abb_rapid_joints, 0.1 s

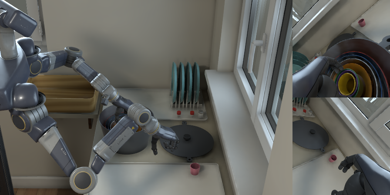R joints 46 56 -51 92 43 -86 10, 572 -259 192, 0 0 -100, 99 17 0, 54, tips 15 12 124, 24 81 125, 6 81 125, -10 40 66, -22 39 59. L joints 40 73 -98 106 39 -66 60, 497 82 110, 3 1 -100, -96 26 -2, 68, tips 15 -5 124, 24 -87 125, 6 -87 125, -10 -41 59, -22 -40 54. Torso joints 585. Base. Camera 167 -1486 1206, 22 83 -51, 97 -26 1
T_ROB_R: MoveAbsJ [45.8,56.0,-50.7,91.7,42.8,-86.5,9.5], vmax, fine, tool0;
T_ROB_R: g_MoveTo 54.0;
T_ROB_R: Set_thumb [15.0,12.4,124.4];
T_ROB_R: Set_index [23.8,81.3,125.4];
T_ROB_R: Set_middle [6.2,81.4,125.1];
T_ROB_R: Set_ring [-9.9,40.4,65.9];
T_ROB_R: Set_little [-21.6,39.1,59.3];
T_ROB_L: MoveAbsJ [39.9,73.5,-97.7,106.4,38.8,-66.4,60.3], vmax, fine, tool0;
T_ROB_L: g_MoveTo 67.6;
T_ROB_L: Set_thumb [15.5,-4.7,124.3];
T_ROB_L: Set_index [24.0,-87.3,125.4];
T_ROB_L: Set_middle [6.2,-87.3,125.3];
T_ROB_L: Set_ring [-10.3,-41.3,59.1];
T_ROB_L: Set_little [-22.1,-40.0,53.8];
Set_torso [585.1];
Set_base [0.0,0.0,0.0];

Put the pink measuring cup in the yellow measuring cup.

T_ROB_R: g_MoveTo 54.2;
T_ROB_R: Set_thumb [15.0,12.3,124.4];
T_ROB_R: Set_index [23.8,81.0,125.3];
T_ROB_R: Set_middle [6.2,80.8,124.9];
T_ROB_R: Set_ring [-10.0,40.2,65.2];
T_ROB_R: Set_little [-21.4,39.1,59.4];
T_ROB_L: g_MoveTo 68.8;
T_ROB_L: Set_thumb [15.5,-5.0,124.2];
T_ROB_L: Set_index [24.0,-88.0,125.3];
T_ROB_L: Set_middle [6.1,-88.1,125.3];
T_ROB_L: Set_ring [-10.3,-40.4,64.2];
T_ROB_L: Set_little [-21.1,-39.5,58.8];
Set_base [-0.1,0.0,0.0];
